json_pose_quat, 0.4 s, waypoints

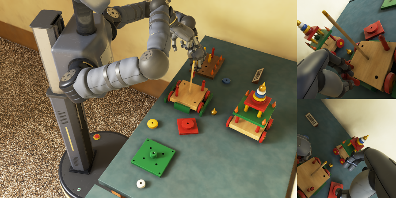R 437 62 340, 0 0 -100, 100 0 0, 48, tips 15 16 124, 23 78 125, 6 79 125, -10 40 66, -21 39 59. L 498 194 133, 6 -9 -99, -51 85 -11, 5, tips 15 -36 124, 24 -56 125, 6 -55 125, -10 -42 56, -22 -41 51. Base. Camera 447 -990 1101, -10 69 -71, 99 15 0
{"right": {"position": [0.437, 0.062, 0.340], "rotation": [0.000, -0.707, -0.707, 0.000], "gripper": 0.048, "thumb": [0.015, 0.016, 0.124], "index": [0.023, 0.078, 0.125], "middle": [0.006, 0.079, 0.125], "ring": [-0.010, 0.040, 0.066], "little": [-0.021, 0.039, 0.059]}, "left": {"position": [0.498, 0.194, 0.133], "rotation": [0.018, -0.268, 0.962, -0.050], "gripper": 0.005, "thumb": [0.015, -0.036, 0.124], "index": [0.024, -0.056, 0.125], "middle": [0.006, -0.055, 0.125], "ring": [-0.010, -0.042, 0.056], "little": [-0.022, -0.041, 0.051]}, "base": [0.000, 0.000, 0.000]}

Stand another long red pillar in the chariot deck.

{"right": {"middle": [0.006, 0.078, 0.125], "little": [-0.022, 0.039, 0.059]}, "left": {"position": [0.460, 0.167, 0.126], "rotation": [0.016, -0.268, 0.962, -0.051], "gripper": 0.000, "thumb": [0.016, -0.046, 0.121], "index": [0.022, -0.050, 0.123], "middle": [0.006, -0.051, 0.123], "little": [-0.021, -0.041, 0.051]}}
